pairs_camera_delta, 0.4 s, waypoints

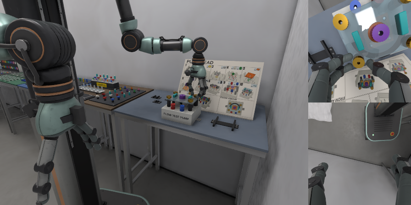R -168 129 337, 1 94 35, 23 -35 91, 126, tips 0 -75 146, 12 74 147, -12 74 147. L 211 -43 824, 2 94 35, -57 -28 77, 26, tips 0 22 145, 12 -21 146, -12 -21 146. Base. Camera 374, -2 -94 -35

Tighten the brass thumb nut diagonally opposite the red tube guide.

L: position x=-1 y=+1 z=-1 rotation rx=-0.6 ry=-37.8 rz=-14.2 grip=-8 thumb thumb_x=+0 thumb_y=-4 thumb_z=+0 index index_x=+0 index_y=+4 index_z=+0 middle middle_x=+0 middle_y=+5 middle_z=+0
